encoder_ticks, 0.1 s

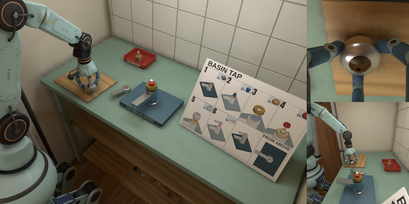R joints -7 6 120 -3 42 -52, 372 44 35, 1 -1 -100, 49 87 0, 47, tips 0 -29 146, 28 18 146, -28 17 146. Torso joints 143. Base. Camera -186 -751 823, 58 43 -69, 60 -80 0
1970,2115,3414,2019,2529,1456,47,0,-29,146,28,18,146,-28,17,146,143,0,0,2048

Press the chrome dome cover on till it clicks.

1971,2087,3397,2021,2574,1452,33,0,2,130,-10,-6,121,10,-6,122,143,0,0,2048
